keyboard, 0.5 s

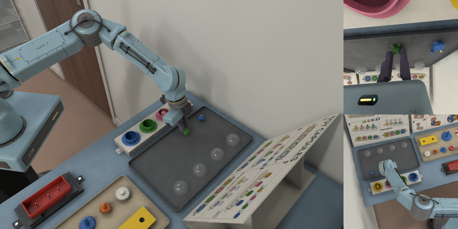R 44 708 643, 27 94 -19, 58 0 81, 17. Base. Camera 742, -1 71 70, 100 1 0

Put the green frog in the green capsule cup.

> a34 r30 s1 i3 e3 j4 x5
